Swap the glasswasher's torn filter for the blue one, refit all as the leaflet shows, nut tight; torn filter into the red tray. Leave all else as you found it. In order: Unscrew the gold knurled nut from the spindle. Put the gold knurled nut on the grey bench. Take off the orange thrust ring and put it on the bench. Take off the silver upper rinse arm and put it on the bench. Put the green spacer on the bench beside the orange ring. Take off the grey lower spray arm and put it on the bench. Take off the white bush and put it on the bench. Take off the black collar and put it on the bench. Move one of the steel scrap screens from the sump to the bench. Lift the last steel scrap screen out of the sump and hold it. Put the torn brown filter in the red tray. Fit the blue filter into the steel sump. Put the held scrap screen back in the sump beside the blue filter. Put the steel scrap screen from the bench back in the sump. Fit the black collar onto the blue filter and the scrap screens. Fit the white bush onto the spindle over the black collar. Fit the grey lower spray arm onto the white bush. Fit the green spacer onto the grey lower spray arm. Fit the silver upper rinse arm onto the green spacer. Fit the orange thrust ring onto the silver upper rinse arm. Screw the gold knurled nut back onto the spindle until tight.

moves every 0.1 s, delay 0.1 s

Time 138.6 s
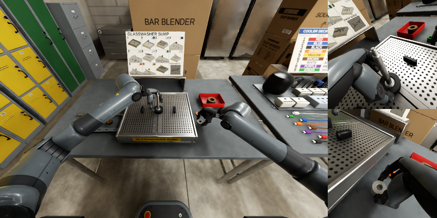C545 R558629351469595495485500599017t517523624i526570625m506544567r487540559e618588249 L490608366529595486455501410066t517495624i527412625m506412625r487460566e406590287 E500545

R490455503500497500500 L452491502500499499500
R481457504499496500500 L448499493499498499500
R471461505499495500500 L449503487499498499500
R464465507500495500500 L449505485499497500500
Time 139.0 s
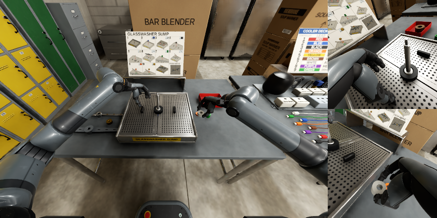C545 R553610352469595494481500598017t517523624i526570625m506544564r487541558e620582256 L470603368531594487457501410066t517494624i527412625m506412625r487460566e396586281 E500545

R462468508500495500500 L449507484499497500500
R461469508500495500500 L450507484500498499500
R460469508500496500500m500501500r500501500 L450508484500498499500
R460469507500496500500i499492498 L450509484499498500500
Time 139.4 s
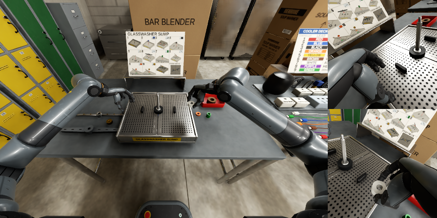C545 R537595356470595491473501596017t517523624i526570625m506544564r487541557e614580271 L448606361532594488461502408066t517495624i527412625m506412625r487460566e386585266 E500545

R461470507500496500500 L450509485499498500500
R459474508500496500500 L450511485499498499500
R456478509501495500500 L451513485499498499500
R454485509501495500500 L451516485499498499500
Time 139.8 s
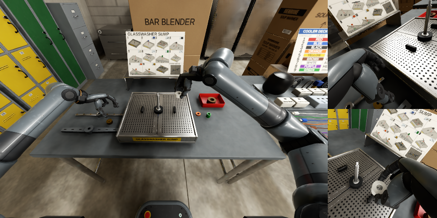C545 R519583359471595489468501595018t517523624i526569625m506545564r487542557e603576287 L425610354534593489464502407066t517495624i527412625m506412625r487460566e380583252 E500545

R453493509500496500500t502508499 L451517485499498500500
R459498508500497500500t502510498i499490497r500500499 L452518485499498500500
R470499506501497500500t502512498i499489497 L453518486499497499500
R483500504t502514497i499488497 L460515487
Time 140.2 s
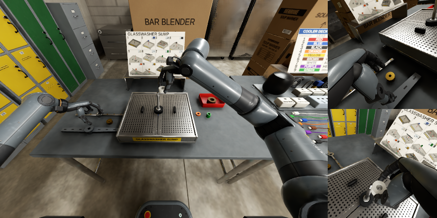C545 R500578363473595487461502592018t517523624i526569625m506545564r487542557e589573299 L404617348535593489467501406066t517495624i527412625m506412625r487460566e378583242 E500545

R494500502t502512498i499490498m500500499r500501500 L470511490499499500500
Rt502508499i500493499 L482507494
R501500500 L493503498
Rm500500501
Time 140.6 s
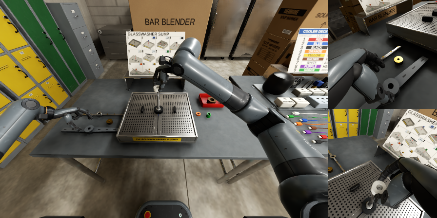C545 R495579365473595487460501592017t517523624i526569625m506545563r486543557e585572301 L390623343537592489470501405066t517495624i527412625m506412625r487460566e378584239 E500545

hold
hold
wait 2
R501500499
hold
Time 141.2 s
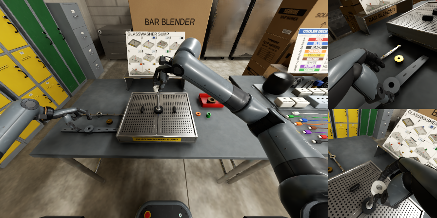C545 R495579365472595487460501592018t517523624i526569625m506545564r486543557e585572301 L389623343536593489469501405066t517495624i527412625m506412625r487460566e378584239 E500545

hold
hold
R500505500 L504507497500499500500t500496500i500503500m500505500
R500511501 L507514494500498500500
R500515500e504505496 L506518495t500496500m500504500
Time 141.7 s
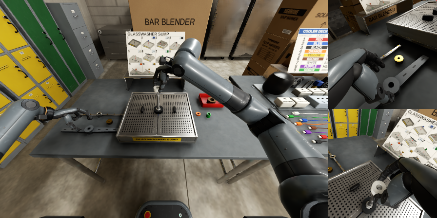C545 R495579364472595487460501592018t517523624i526569625m506545564r486543557e585573301 L390624343536593489470501405064t517494624i527413625m506413625r487460566e378584238 E500545

R500518500 L503518497t500499500i500499500m500501500
R500522501 L501517499t500494500i500502500m500503500r500500499
R500528500 L500515500t499500500i500499500m500501500r500500501
R500534500 L500508501t500494500i500503500m500503500r500500499
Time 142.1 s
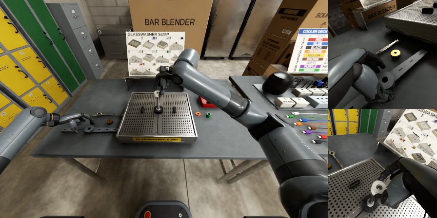C545 R495588365472595487460501592018t517523624i526569625m506545564r486543557e586576299 L392632341536593489471500404058t517490624i527415625m506417625r487460566e380587236 E500545

R500540500 L500503500t500501500m500499500r500500501
R500538500
R500534500 Lm500498500
R500526500
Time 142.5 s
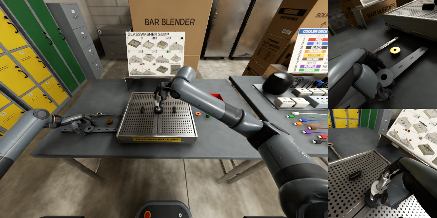C545 R495604365472595487460501592018t517523624i526569625m506545564r486543557e587583295 L391634341536593490471501404054t517488624i527417625m506418625r487460567e380588236 E500545

R500518500 Lt500501500
R500510500
hold
Rt500510498i499492498
